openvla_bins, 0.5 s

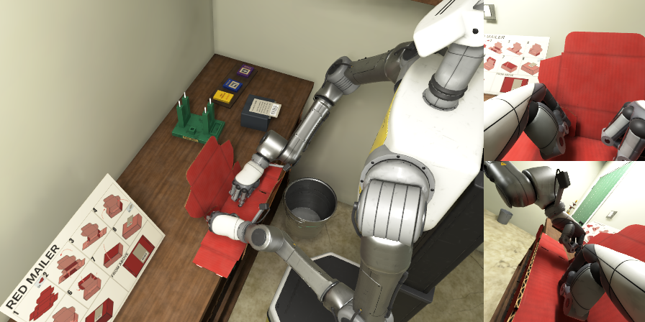R -2 145 1388, -25 78 57, -61 33 -72, 0, tips 22 48 87, 18 55 135, 6 47 80, -11 43 71. L -78 176 1327, -22 -8 97, 96 13 23, 0, tips 23 -48 87, 19 -52 134, 6 -47 80, -11 -43 71. Base. Camera 2014, 2 -62 -79

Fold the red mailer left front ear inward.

128 128 128 128 128 128 0 128 128 128 129 127 128 128 128 128 128 128 128 130 166 95 127 196 165 0 128 128 128 129 129 128 128 128 128 128 128 128 128 128 128
